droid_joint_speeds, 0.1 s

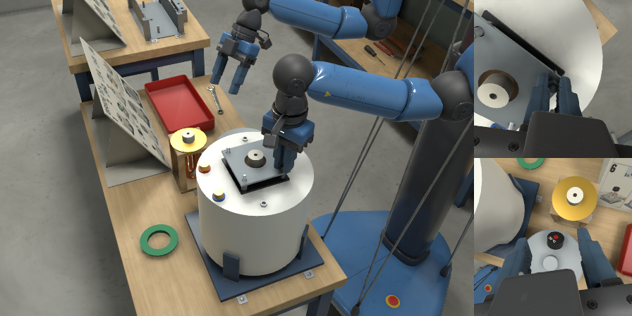R joints 27 -7 116 22 -85 -41, 464 -322 1013, 51 15 -85, 28 -96 0, 56. L joints -28 21 86 0 -107 -131, 499 -11 1007, 0 0 -100, -35 94 1, 13. Torso joints 836. Base. Camera 955 526 1691, -38 -61 -69, -85 52 1

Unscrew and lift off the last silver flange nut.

[-0.01, 0.00, 0.00, 0.00, 0.00, 0.01, 0.41, 0.02, 0.00, 0.03, 0.00, -0.03, -0.02, 1.00, 0.001, 0.000, 0.000, 0.00]
